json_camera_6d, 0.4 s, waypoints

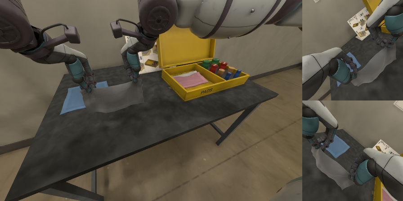R -70 -96 434, 1 75 66, -56 -54 62, 0, tips 24 49 152, 29 68 154, 8 62 155. L -237 -49 383, 0 74 67, 18 66 -73, 0, tips 26 -51 152, 38 -67 155, 6 -63 153. Base. Head -22 42. Camera 432, 0 -74 -67
{"right": {"position": [-0.070, -0.096, 0.434], "rotation": [-0.828, 0.374, -0.417, -0.560, -0.545, 0.624], "gripper": 0.000, "thumb": [0.024, 0.049, 0.152], "index": [0.029, 0.068, 0.154], "middle": [0.008, 0.062, 0.155]}, "left": {"position": [-0.237, -0.049, 0.383], "rotation": [0.984, -0.120, 0.133, 0.179, 0.661, -0.729], "gripper": 0.000, "thumb": [0.026, -0.051, 0.152], "index": [0.038, -0.067, 0.155], "middle": [0.006, -0.063, 0.153]}, "base": [0.000, 0.000, 0.000], "head": [-0.384, 0.734]}

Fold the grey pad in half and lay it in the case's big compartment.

{"right": {"position": [-0.071, -0.096, 0.434], "rotation": [-0.828, 0.375, -0.417, -0.560, -0.545, 0.624], "gripper": 0.000, "thumb": [0.026, 0.078, 0.138], "index": [0.029, 0.049, 0.145], "middle": [0.007, 0.050, 0.148]}, "left": {"position": [-0.238, -0.049, 0.383], "rotation": [0.984, -0.120, 0.133, 0.179, 0.661, -0.729], "gripper": 0.000, "thumb": [0.026, -0.081, 0.138], "index": [0.029, -0.046, 0.144], "middle": [0.006, -0.055, 0.148]}, "base": [0.000, -0.040, 0.001], "head": [-0.382, 0.734]}
